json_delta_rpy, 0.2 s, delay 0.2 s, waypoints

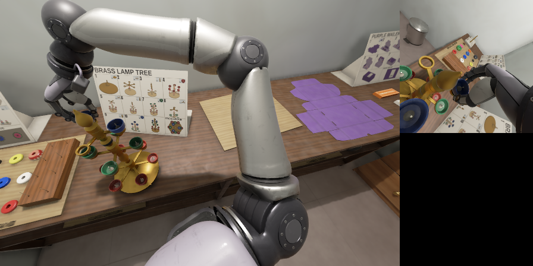R 474 98 304, 0 0 -100, 32 95 -1, 34, tips 12 15 104, 20 61 106, 5 61 106, -8 36 47. Base. Head -31 54. Camera 114 -38 557, 51 -30 -81, -51 -86 0

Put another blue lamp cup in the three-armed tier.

{"arm": {"position": {"x": 0.7, "y": -0.7, "z": -5.8}, "rotation": {"roll": 0.4, "pitch": -0.2, "yaw": -0.6}, "grip": 0.24, "thumb": {"thumb_x": 0.1, "thumb_y": 8.1, "thumb_z": -1.0}, "index": {"index_x": -0.5, "index_y": -3.3, "index_z": -0.5}, "middle": {"middle_x": -0.1, "middle_y": -5.0, "middle_z": -1.2}, "ring": {"ring_x": 0.0, "ring_y": 0.1, "ring_z": 0.0}}, "base": {"forward": -0.1, "left": -0.2, "turn_left": 0.0}}
